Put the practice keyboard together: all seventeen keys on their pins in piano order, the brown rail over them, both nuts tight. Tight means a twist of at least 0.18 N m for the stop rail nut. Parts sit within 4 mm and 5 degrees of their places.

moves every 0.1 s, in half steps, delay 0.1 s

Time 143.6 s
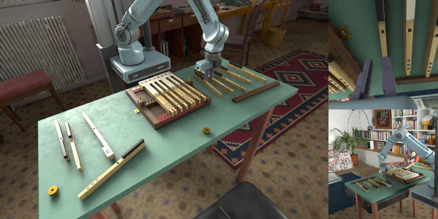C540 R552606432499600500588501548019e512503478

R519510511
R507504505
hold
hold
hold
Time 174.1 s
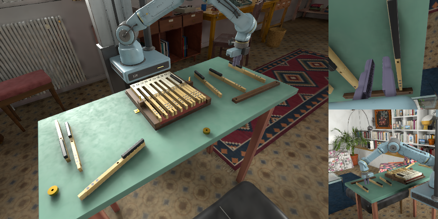C540 R594608468500600500588500547016e529519500

hold
hold
hold
R511500506
R523502513
R532506518500502500500
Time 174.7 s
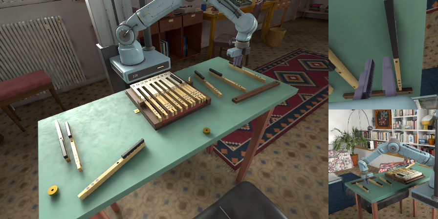C540 R595608469500600500588500547016e530521500

R532510518
R519518511
R508522503
R502518501
R500512500
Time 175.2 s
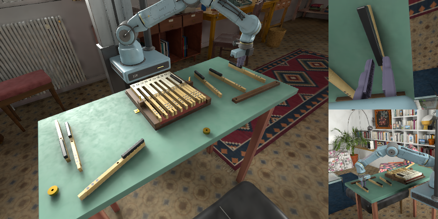C540 R601612472500600500589500546016e533527501

hold
hold
R500500500
R500500500501500498484
hold
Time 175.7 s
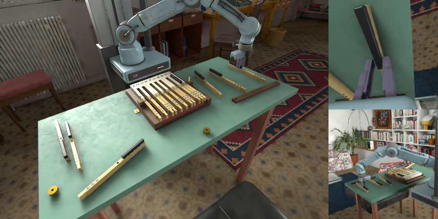C540 R601613472500600500589500546014e533527501

R500500500500500500500
hold
hold
hold
R500488500
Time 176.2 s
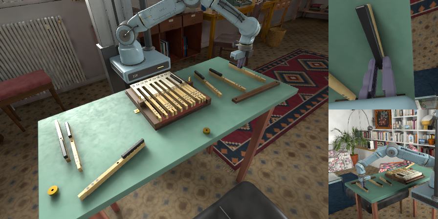C540 R601613472500600500589500546010e533527501

R500466500
R488446493
R464440483e470442506
R435450468498498499500
R415464458
